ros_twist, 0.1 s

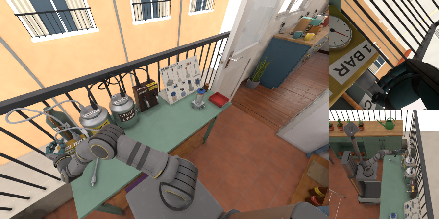R 586 361 907, 94 -34 0, 34 94 0, 11, tips 12 25 104, 18 49 106, 4 47 106. Base. Camera 2 111 1490, 54 -42 -73, -61 -79 0

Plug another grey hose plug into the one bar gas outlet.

twist: {linear: {x: 0.000, y: 0.000, z: 0.000}, angular: {x: 0.00, y: 0.00, z: 0.00}}
gripper: {position: 0.029}
thumb: {thumb_x: -0.004, thumb_y: -0.049, thumb_z: 0.005}
index: {index_x: 0.000, index_y: 0.046, index_z: 0.000}
middle: {middle_x: -0.001, middle_y: 0.028, middle_z: -0.007}
cmd_vel: {linear: {x: 0.000, y: 0.000}, angular: {z: 0.00}}
